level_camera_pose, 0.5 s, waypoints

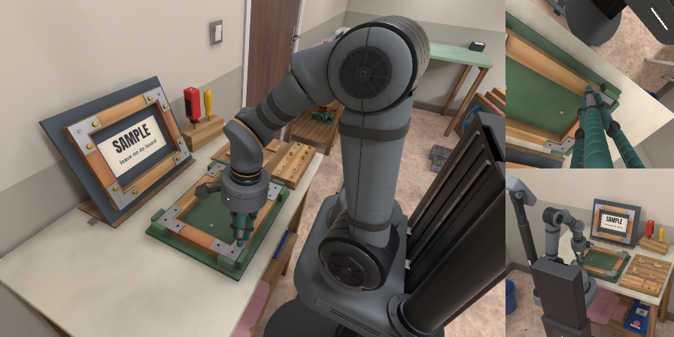R 7 542 413, -1 100 0, 78 1 -63, 17. Base. Camera 582, 4 62 79, 100 -7 0
R502635353499600500578501437017 B500500500

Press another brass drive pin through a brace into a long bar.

R502631355499600500578501438019
